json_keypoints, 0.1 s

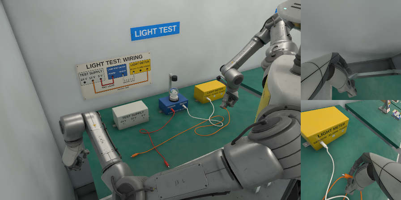R 295 -484 68, 27 35 -90, -36 -83 -43, 0, tips 18 38 122, 21 60 124, 7 49 68, -11 47 60. L 745 255 109, -1 -54 -84, -19 -83 53, 9, tips 17 -33 122, 18 -69 124, 7 -47 80, -11 -43 71. Base. Camera 173 632 777, 43 -74 -52, -88 -48 -4
{"right": {"points": [262.8, -525.7, 175.5, 298.2, -475.6, 71.9, 291.1, -492.2, 63.3], "thumb": [17.7, 38.2, 121.6], "index": [20.5, 60.2, 123.7], "middle": [7.4, 48.6, 67.7], "ring": [-11.5, 47.2, 59.9]}, "left": {"points": [746.4, 319.5, 210.6, 742.1, 243.2, 117.0, 747.6, 266.8, 101.9], "thumb": [16.8, -33.1, 122.1], "index": [18.2, -68.9, 124.1], "middle": [6.8, -46.7, 80.1], "ring": [-11.0, -43.1, 71.3]}, "base": [0.0, 0.0, 0.000]}

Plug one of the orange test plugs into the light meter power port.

{"right": {"points": [233.6, -579.2, 170.3, 276.5, -529.5, 69.3, 267.6, -544.8, 60.0], "thumb": [18.7, 49.1, 117.1], "index": [21.3, 49.2, 117.7], "middle": [7.4, 48.5, 67.1], "ring": [-11.2, 47.4, 59.7]}, "left": {"points": [746.6, 319.6, 210.5, 742.2, 243.2, 117.0, 747.8, 267.0, 101.7], "thumb": [16.7, -32.9, 122.7], "index": [18.1, -68.5, 124.0], "middle": [6.8, -46.8, 80.3], "ring": [-11.0, -43.4, 71.0]}, "base": [0.1, 0.0, 0.000]}
